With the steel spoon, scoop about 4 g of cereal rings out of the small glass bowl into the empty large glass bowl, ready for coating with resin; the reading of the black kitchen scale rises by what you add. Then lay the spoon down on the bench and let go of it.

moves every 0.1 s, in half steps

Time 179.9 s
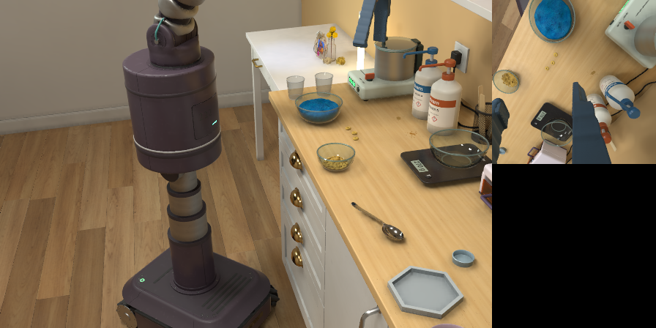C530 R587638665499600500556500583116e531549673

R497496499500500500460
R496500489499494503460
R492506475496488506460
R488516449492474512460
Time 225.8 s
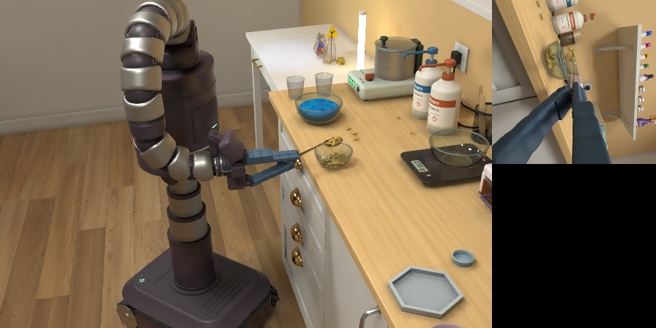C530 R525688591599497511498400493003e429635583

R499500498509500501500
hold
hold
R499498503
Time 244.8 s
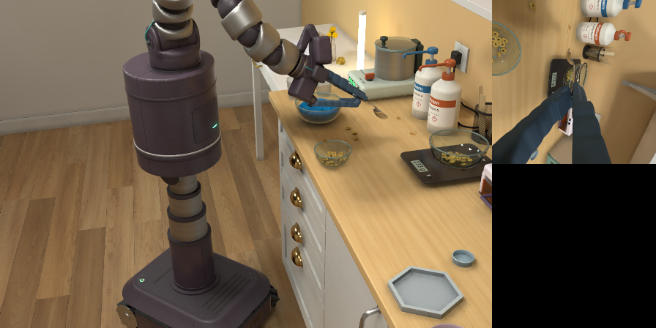C530 R567653600581556519545421542003e478564611

R493498503
hold
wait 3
R501496502
hold
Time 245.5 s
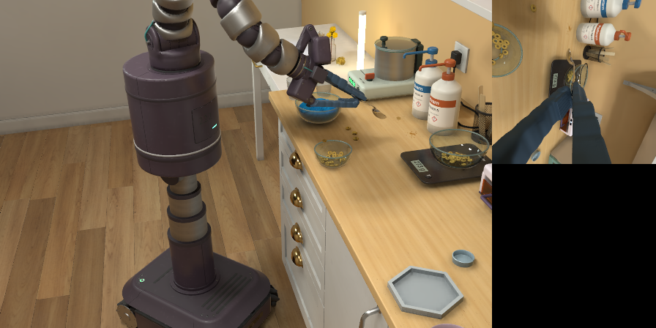C530 R567653600580556520545421541003e477563611

hold
hold
R493494499489488494500
R486494493474472484500
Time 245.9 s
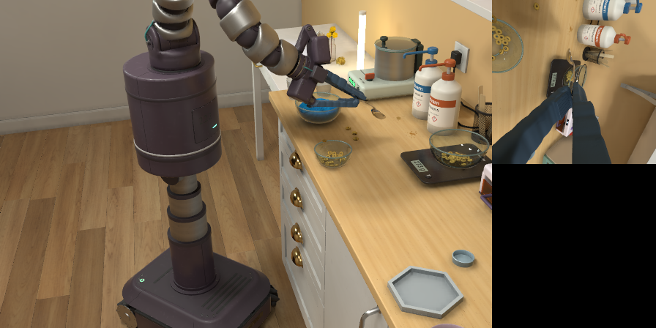C530 R566653600581555522539422549003e477564610

R477496485460456475500
R470496484451444468500
R464494484447440463500
R461494490446438461500
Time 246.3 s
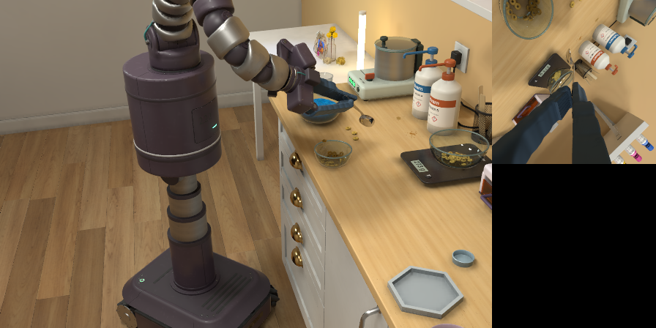C530 R559653596580547537494444583003e471571599

R460496492446438461500
R458496493444438462500
R456498498447440463500
R454498499446440461500
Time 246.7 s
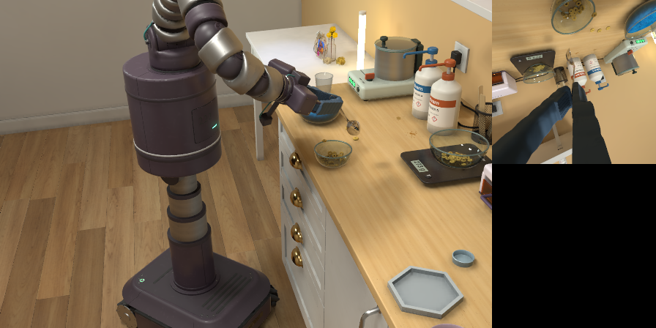C530 R549653595571546554444489582003e468578589

R450502498446438461500
R451508500447440465500
R459518499457452472500
R469530504471466481500
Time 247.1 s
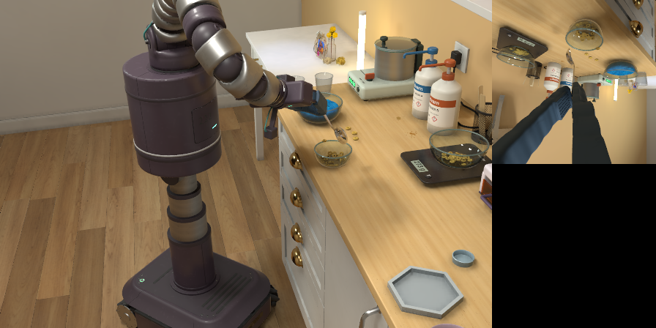C530 R539656594558552563419530550003e467581584

R483544500483482490500
R494550502
R499542503
R501528502
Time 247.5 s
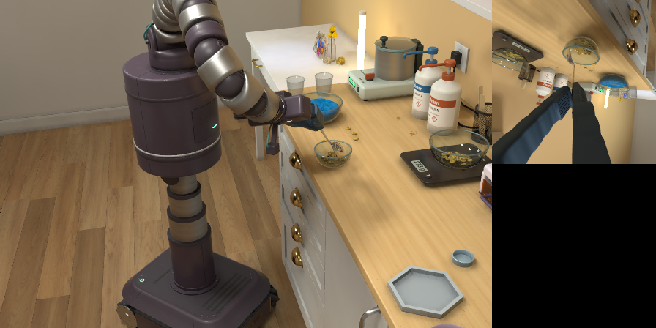C530 R538666594557553563418535545003e468588581

R504518499498500501500
R506508493
R506502489
R508500488
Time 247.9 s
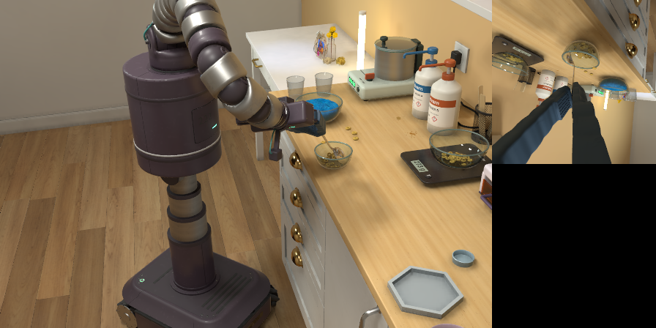C530 R539669591556553564417534544003e470592580

R507498491
R503498492500504500500
R494504496505512502500
R487508501513520506500
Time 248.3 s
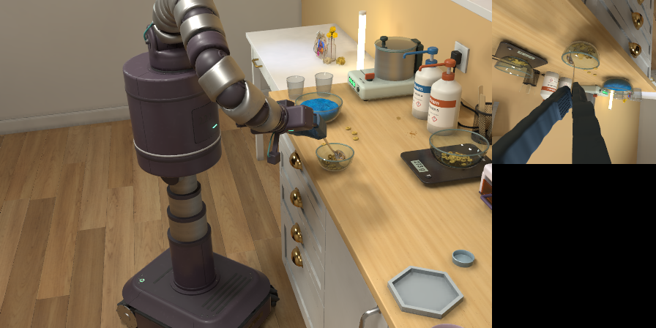C530 R539670590560552561420532551003e469593579

R481506501525534514500
R478504504534544521500
R475502503538550519500
R473502508540548519500
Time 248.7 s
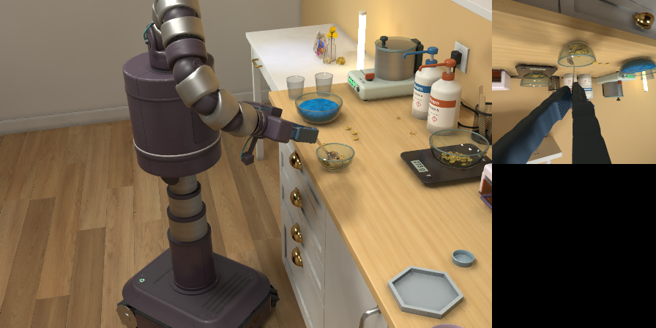C530 R535672590574544550442506581003e458592581

R472504511541544516500
R474510517540538510500
R475516519542534503500
R478520520543530496500
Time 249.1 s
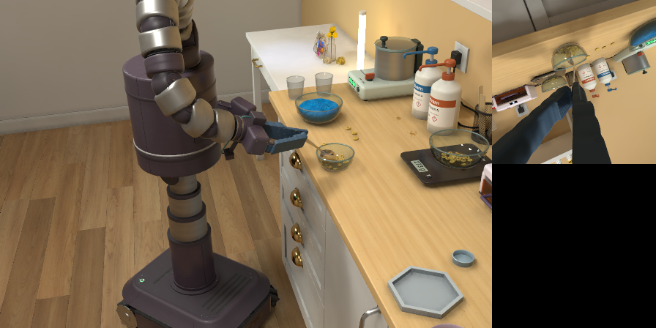C530 R530675593586533539468475591003e444596584

R481524518546530497500
R487524516548532500500
R491520510552534507500
R491518506556534512500
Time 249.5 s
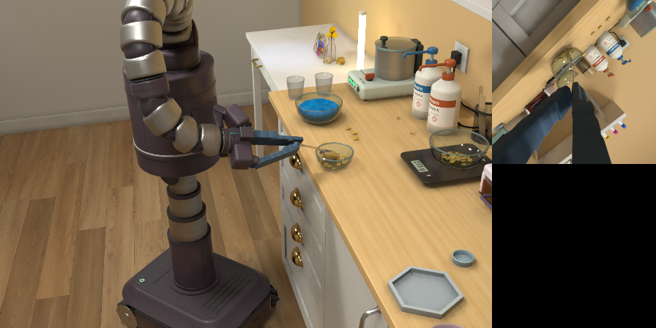C530 R527680595594521526491441580003e433610586

R492516501558534516500
R492516501559532518500
R493514505559530519500
R491512504558530522500
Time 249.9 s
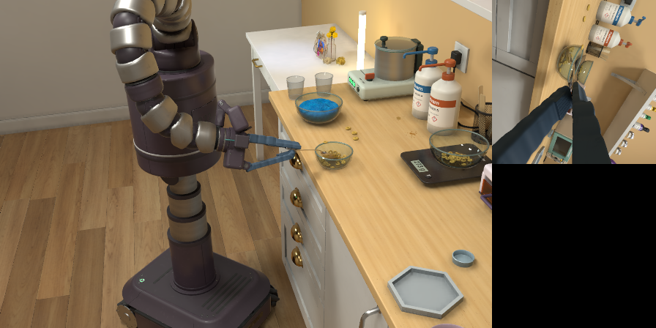C530 R526685595596525511518412544003e426612590

R491510510561530523500
R490510508560526521500
R491512506556520510500
R494512500546514497500
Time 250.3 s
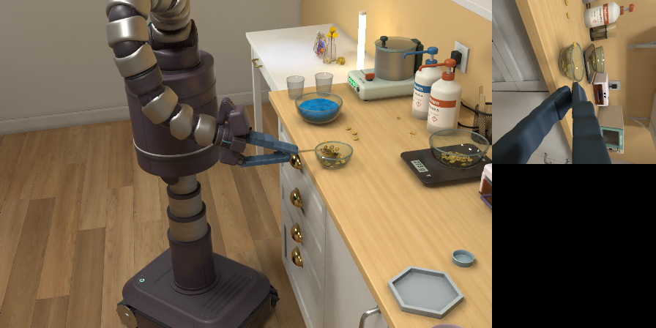C530 R524688596595532506532405499003e424609593

R497514493532506479500
R503518490519500467500e527596455
R506508487507502465500
R509492490501502465500
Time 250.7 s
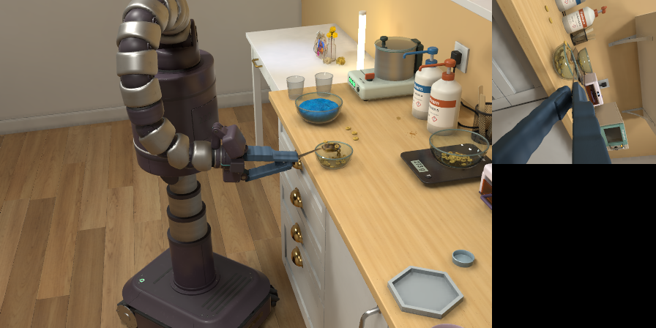C530 R525690593599509511510402485003e428626585

R506486489495502476500
R505484496494502485500
R503488497
R502494499499502496500
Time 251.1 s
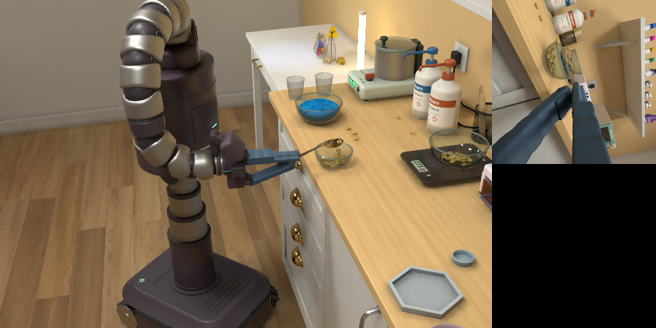C530 R526688591600500510501401488003e429633584

hold
R499496503
hold
hold
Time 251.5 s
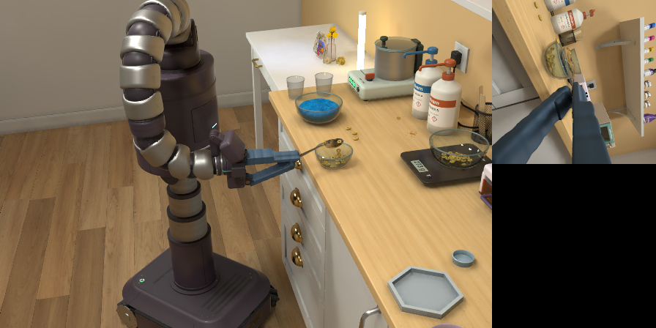C530 R526688591600499509500401488003e429634584

hold
R505494502
R513492501
R523490499498502501500
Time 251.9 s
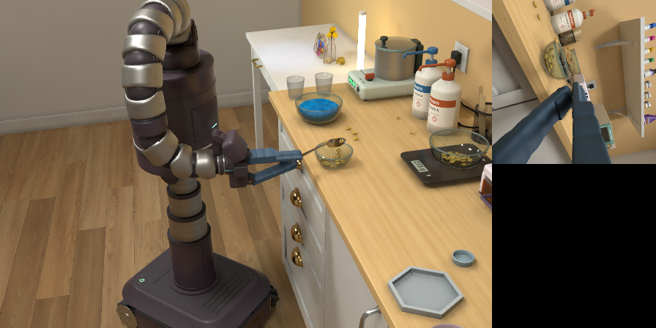C530 R528688591600499509501401489003e430633584

R534488499498504501500
R545484499497506499500
R556482499497506499500
R560482500497506499500
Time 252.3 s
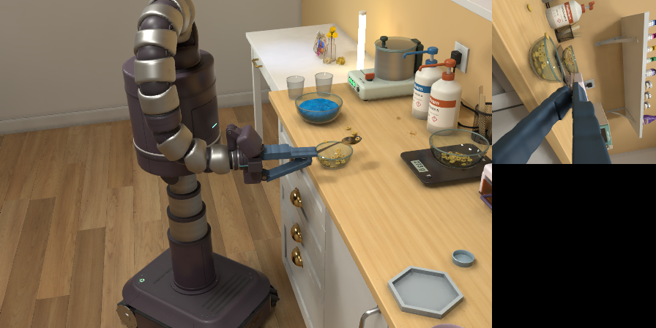C530 R539685590600500506500400491003e438631585

R560482500497506499500
R559482498498508501500
R562482499498508501500e558486511
R562482499496508501500e561484512
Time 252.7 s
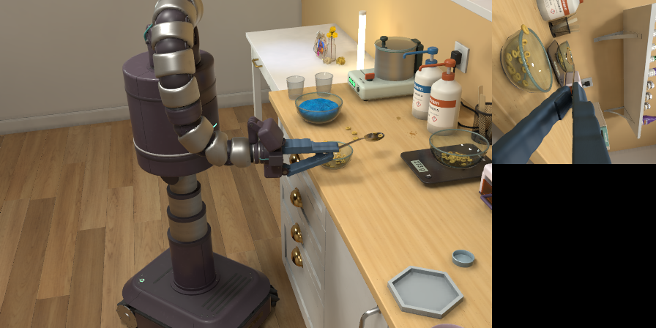C530 R553681589600500501500400492003e451628587

R559482498496506501500e560484510
R563482496496508501500
R566484498497508503500
R568484499496508506500
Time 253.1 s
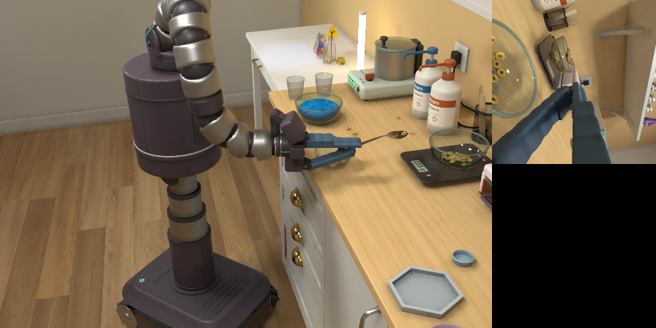C530 R567678588600502496502400495003e464624591

R568486499494510507500
R568488499495512509500
R571488500495510509500
R572486497493510509500
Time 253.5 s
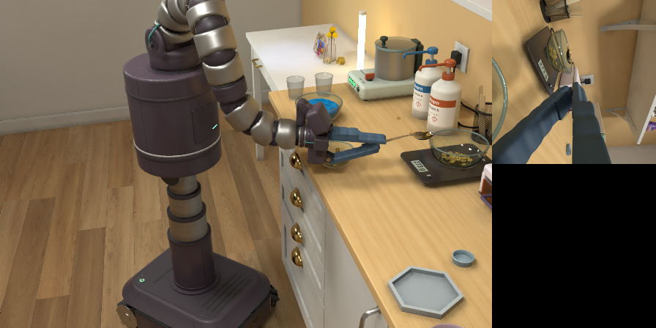C530 R583676587599507490507400498003e477618597

R569486496488508509500
R561486495478504509500
R555484493464500508500
R546484492449492507500
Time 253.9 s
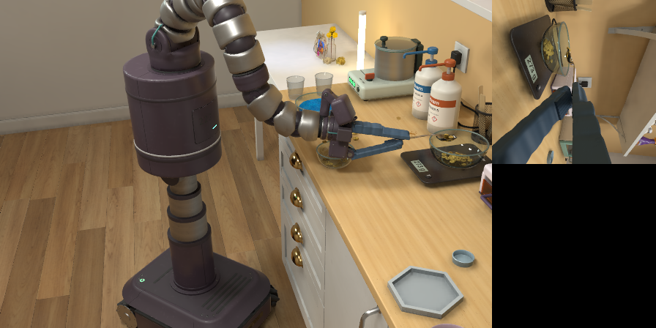C530 R597673585599511488513403519003e490614603

R542482492436484508500
R532478494427480505500
R526476496419474502500
R522476500418470500500
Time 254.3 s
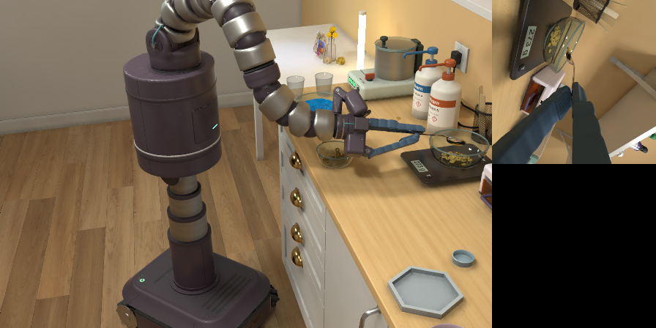C530 R604669584599511500507429570003e496612601

R518478502420466500500
R514476503421462497500
R510478504422460494500
R507480508424458494500
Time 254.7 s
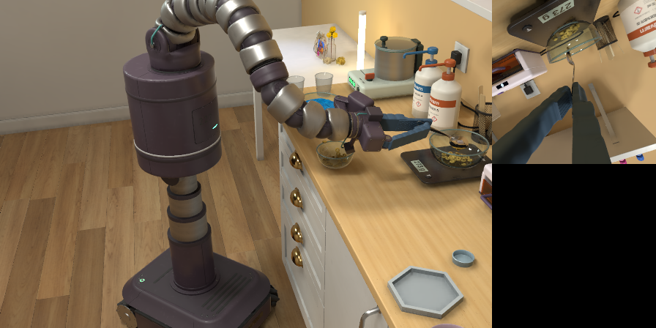C530 R608665585596516523480480596003e500612596

R507480508428458492500
R508482510433460494500
R504486511444466494500e515498479
R504478509462478498500e507484484
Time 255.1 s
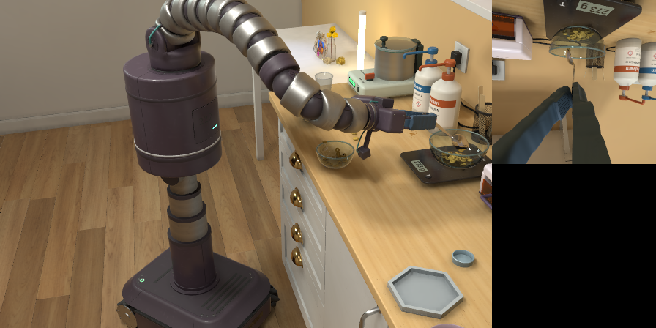C530 R610662587587528540453524585003e503612591

R502470506484492502500
R498464505508512510500
R490458508528528517500
R477460513537536524500
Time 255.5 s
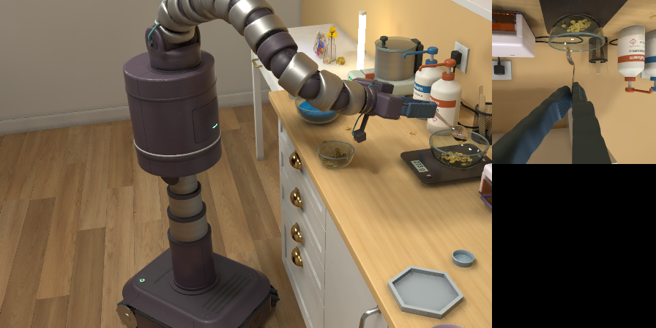C530 R609654588590531531464511593003e502599594

R471466518543536526500
R462472524546538525500
R451482528547540526500
R441488534548542528500e454424546
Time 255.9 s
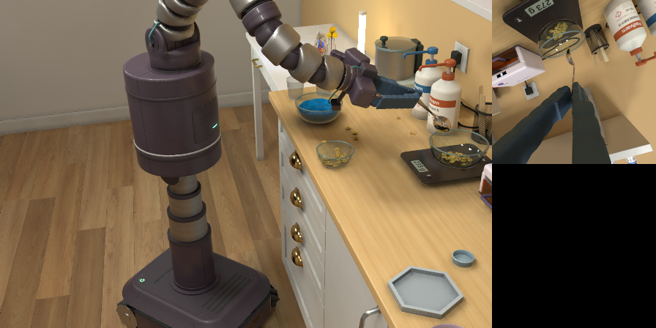C530 R599650594592538514497473596003e494580605

R429494537553546531500
R416500544561552534500
R410502544562552536500
R412504537559552535500
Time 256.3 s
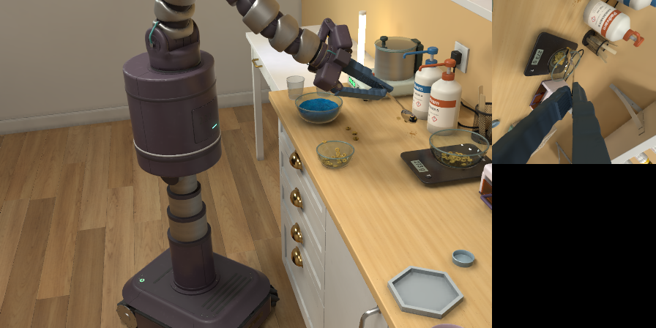C530 R582650604584554499540439568003e480565617

R420504532553548531500
R435502521542540524500
R454506514531528518500
R471502507520518512500
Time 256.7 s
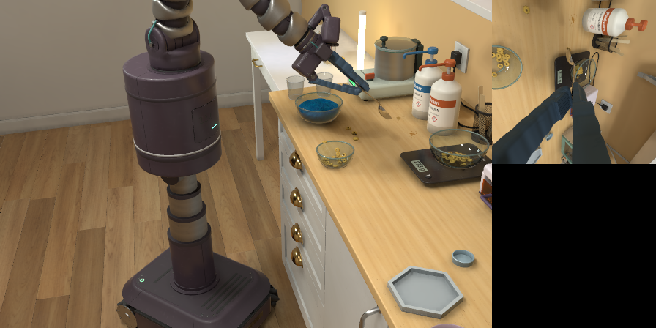C530 R570651610574567496564432535003e479553630

R484500502509510507500
hold
hold
hold
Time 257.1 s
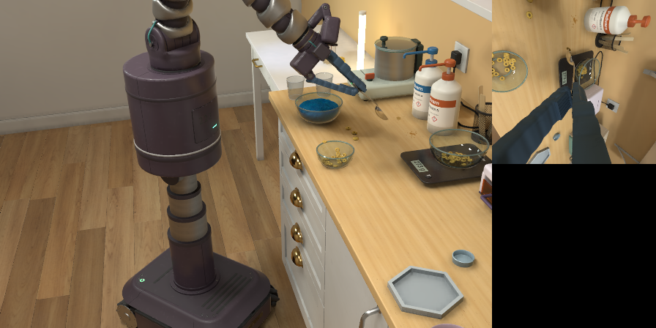C530 R568652610572569495567432531003e481551633

hold
R498496501
hold
R498496501
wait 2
R491498495489486494500e484512476
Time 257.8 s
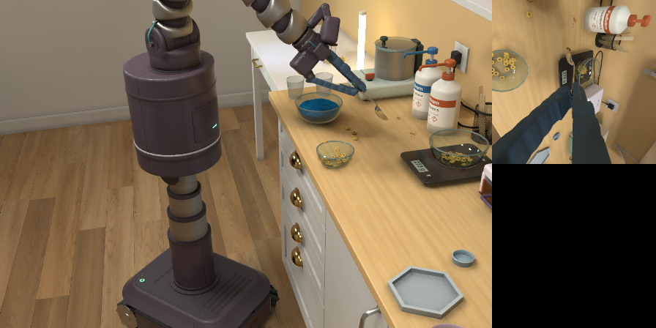C530 R568652610572569495567432531003e481551633

R482500488478468487500e460526447
R473502481468452478500e441542422
R469502476459442473500e442552413
R465500471454434471500e451554410
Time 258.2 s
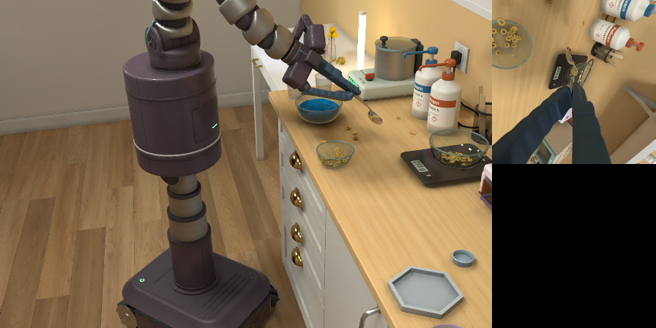C530 R564652605581558505541437566003e470559619

R465500471451434470500e463554413
R462502474451434468500
R461500479450434466500
R461502479450432466500
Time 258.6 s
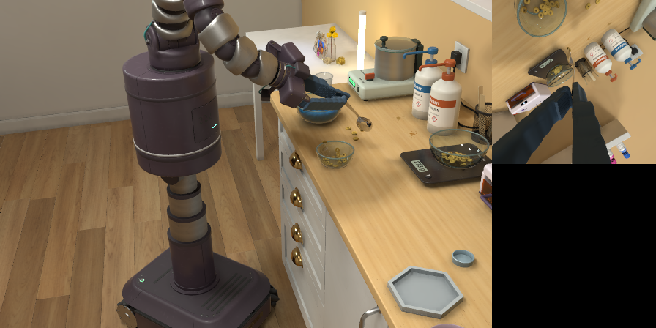C530 R556653599584546529488465593003e464569601

R460504480450432466500
R458506482450434466500
R459504484451436468500
R462504485451436468500
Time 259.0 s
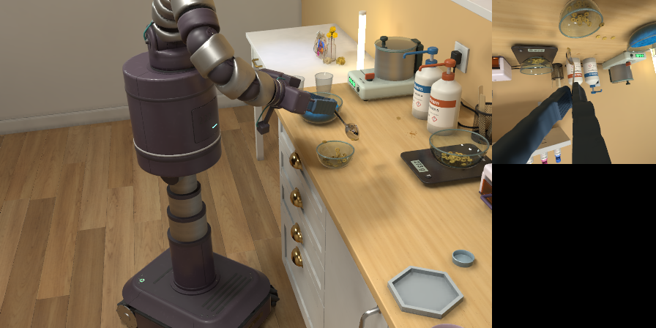C530 R546654594572544553438508578003e464580587

R463508487453438469500
R470520490464452475500
R479538496477468485500
R492544501489486494500
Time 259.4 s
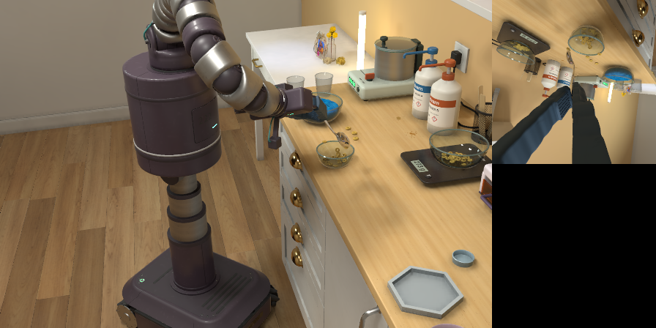C530 R540659591558549565419538545003e468588580

R499544503497496497500
R500538504
R499530503500502500500
R494530502508510499500
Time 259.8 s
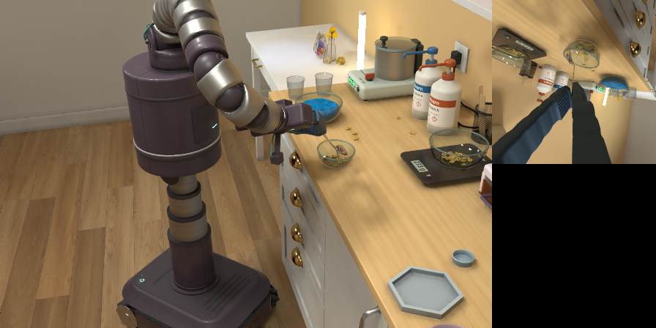C530 R539668591558548565419539543003e468595578

R487532501523520497500
R486528501538532502500
R489522504546538508500
R494518511551540510500
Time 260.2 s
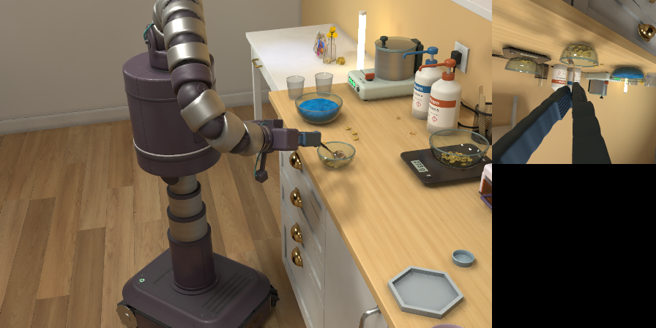C530 R537675591572532561431524569003e460607576

R494516513554540511500
R490514517553536513500
R485512521546530514500
R480510521541526516500
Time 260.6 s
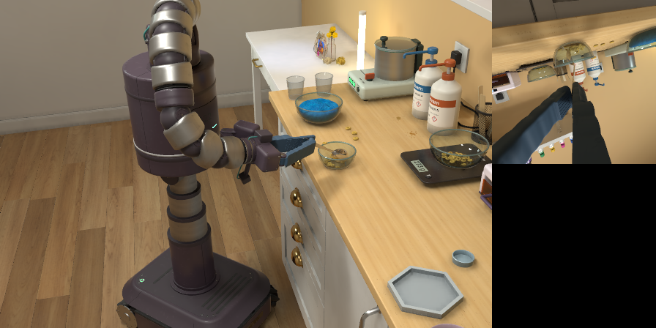C530 R536679594586517548454488588003e449615578

R474508521541524516500
R474506515542524520500e456494509
R473508508548528522500
R475510503553530524500
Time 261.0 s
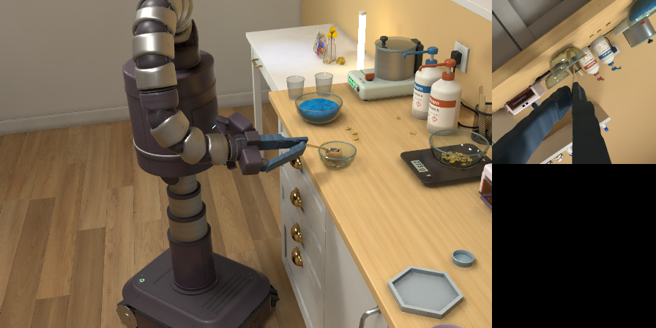C530 R530681597593515532478452585003e438615582

R486510497555530523500
R487512501557530525500
R487512501557530525500
R488510507557528525500
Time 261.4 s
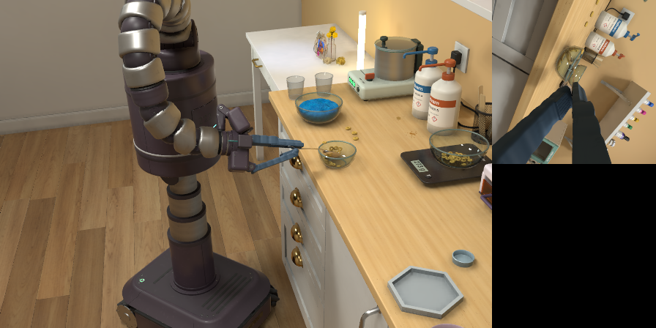C530 R528684596597521516508419558003e430614587

R488508507557528525500
R488506507557526525500
R490508506560524521500
R491510504556520510500
